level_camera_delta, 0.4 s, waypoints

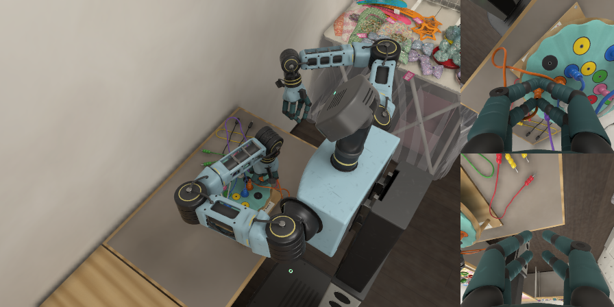R 253 1134 1055, 22 94 -27, 78 0 63, 14, tips 18 -15 131, 19 15 131, -19 15 131, -19 -15 131. L 118 1199 821, -1 100 5, -98 0 -18, 0, tips 18 7 127, 19 -2 126, -19 -8 128, -19 6 128. Base. Camera 1360, 0 79 61, 100 0 0

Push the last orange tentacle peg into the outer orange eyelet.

R500500500500500500501t500500500i500500499m500500499r500500499 L498505498500500500500t500476485i500533472m500537469r500464470 B500500500
